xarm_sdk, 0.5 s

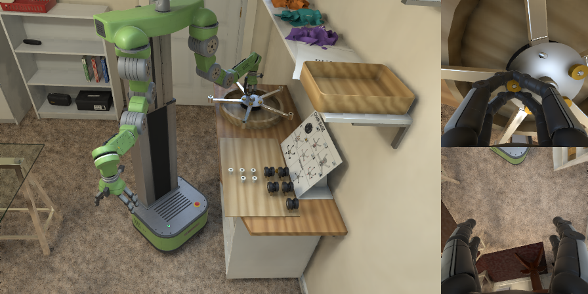R 325 -511 975, 0 0 -100, 86 52 0, 126, tips 18 -74 147, 18 74 147, -18 74 147, -18 -74 147. L 53 691 875, 0 0 -100, 93 -37 0, 0, tips 19 2 145, 18 -5 146, -18 -3 144, -18 4 145. Base. Camera 1109 -856 1978, -48 59 -65, 73 68 7
right.set_servo_cartesian([325.2, -510.7, 975.4, -179.9, 0.0, 121.2])
right.set_gripper_position(850)
right.move_thumb(18.4, -73.8, 146.7)
right.move_index(18.4, 73.7, 146.7)
right.move_middle(-18.4, 73.7, 146.7)
right.move_ring(-18.4, -73.7, 146.7)
left.set_servo_cartesian([53.3, 690.6, 874.5, 180.0, 0.2, 68.0])
left.set_gripper_position(0)
left.move_thumb(18.9, 1.6, 144.5)
left.move_index(18.4, -4.9, 145.9)
left.move_middle(-18.4, -2.5, 144.3)
left.move_ring(-18.4, 4.0, 144.9)
base.move(0.0, 0.0, 0.0)

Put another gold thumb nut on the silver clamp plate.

right.set_servo_cartesian([325.2, -510.4, 975.6, -179.9, -0.1, 121.2])
left.set_servo_cartesian([53.7, 691.3, 876.7, 179.8, 0.2, 66.1])
left.move_thumb(18.9, 6.7, 145.6)
left.move_index(18.4, -6.1, 145.0)
left.move_middle(-18.4, -6.6, 145.3)
left.move_ring(-18.4, 6.2, 145.0)
base.move(-0.1, 0.0, 0.0)
